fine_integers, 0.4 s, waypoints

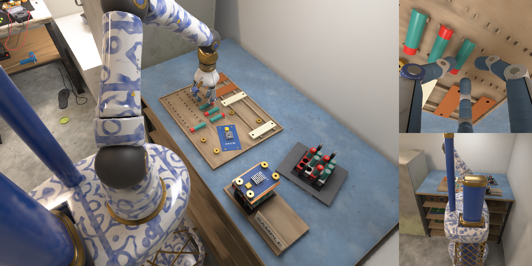R 479 227 901, -1 0 -100, 8 100 0, 30, tips 0 -23 147, 20 12 147, -20 11 147. Base. Camera 16 -317 1597, 38 48 -79, 79 -61 2
47900,22705,90147,-1181,-31315,12,3020,0,-2320,14719,2000,1160,14690,-1996,1137,14670,0,0,0

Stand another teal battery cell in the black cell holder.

47927,22557,87603,-1183,-31314,11,3045,0,-2320,14724,1949,1119,14687,-1948,1096,14666,0,-17,-1
